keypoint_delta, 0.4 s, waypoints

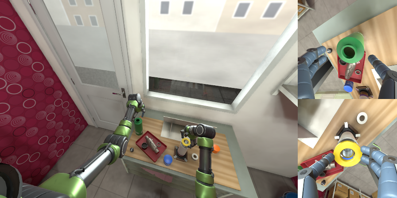R 272 741 377, 0 100 -1, 49 -1 -87, 56, tips 0 -37 145, 12 36 146, -12 36 146. L -97 747 593, -19 97 -18, 70 26 66, 92, tips 0 55 146, 12 -54 147, -12 -54 147. Base. Camera 982, 0 66 75, 100 0 0

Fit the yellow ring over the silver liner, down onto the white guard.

R500502500508501487494501513t500508499i500494499m500493499 L500512501503502502496499496t500500500i500500500m500500500 B500500500
